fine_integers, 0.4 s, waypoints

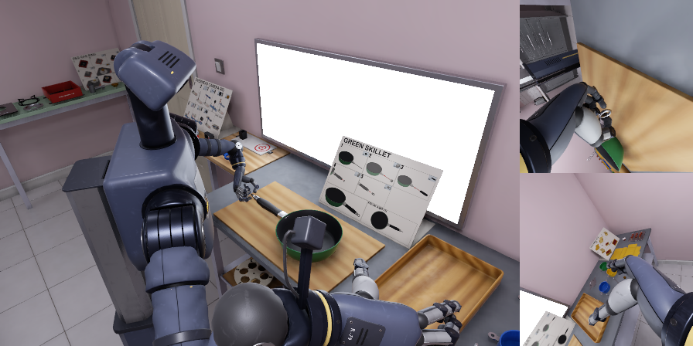R 370 -467 571, 64 67 -38, 68 -72 -12, 96, tips 15 -12 123, 21 106 124, 4 106 125, -13 107 122, -28 104 102. L 310 496 63, 66 -52 -55, 75 41 51, 9, tips 17 -30 106, 17 -65 108, 6 -44 74, -10 -40 66, -22 -39 59. Camera 157 -747 949, 12 84 -53, 98 -19 -7
36960,-46688,57076,-21334,-7464,-13506,9600,1494,-1203,12307,2112,10563,12425,394,10632,12533,-1255,10667,12163,-2814,10436,10223,30993,49588,6286,13261,16981,-28,912,1738,-2995,10627,1745,-6460,10822,581,-4355,7405,-1007,-4034,6571,-2163,-3887,5921

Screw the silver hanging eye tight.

37047,-46679,57050,-21347,-7445,-13506,9600,1492,-1200,12307,2112,10562,12425,393,10631,12533,-1256,10666,12164,-2814,10434,10224,31248,49195,6352,13266,16952,-10,747,1738,-3195,10627,1745,-6259,10722,569,-4364,7424,-1010,-4069,6617,-2102,-3884,5875
